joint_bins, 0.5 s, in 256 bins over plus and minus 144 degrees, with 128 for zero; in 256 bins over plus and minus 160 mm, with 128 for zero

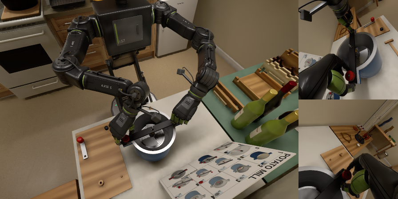R joints 92 23 -91 71 58 -105 111, 610 -211 178, 1 0 -100, 37 -93 0, 23, tips 15 21 124, 15 73 126, 6 43 74, -10 40 66, -22 39 60. L joints 86 18 -78 57 100 -65 -34, 617 32 178, 0 0 -100, -37 93 0, 23, tips 15 -20 124, 15 -73 126, 7 -43 74, -10 -41 65, -21 -39 59. Torso joints 403. Base. Camera 849 -214 759, -53 24 -81, 41 91 0

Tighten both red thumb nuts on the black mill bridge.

129 142 128 142 128 152 95 61 128 128 128 128 128 128 128 128 128 128 128 128 128 128 128 132 130 120 144 99 128 191 62 128 128 128 128 128 128 128 128 128 128 128 128 128 128 128 127 128 128 128
